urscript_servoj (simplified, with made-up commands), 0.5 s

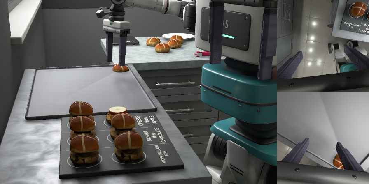R joints 96 124 -84 107 92 -99 -24, 181 -613 78, 5 1 -100, 12 -99 -1, 84. L joints 134 60 -96 110 123 -112 55, 345 283 272, 0 0 -100, 0 -100 0, 128. Torso joints 365. Base. Camera 891 872 465, -46 -84 -30, -88 48 0
right: servoj([1.6692, 2.1657, -1.4594, 1.8615, 1.6024, -1.7259, -0.4254])
right: rq_move(88)
left: servoj([2.3448, 1.0453, -1.6794, 1.9182, 2.1499, -1.9526, 0.9661])
left: rq_move(0)
set_torso([0.365])
set_base([0.000, 0.000, 0.0000])

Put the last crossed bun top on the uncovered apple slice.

right: servoj([1.6464, 2.1744, -1.4872, 1.5167, 1.5247, -1.7062, -0.5794])
left: servoj([2.3432, 1.0471, -1.6802, 1.9211, 2.1484, -1.9508, 0.9663])
set_torso([0.366])
set_base([0.000, 0.000, 0.0001])
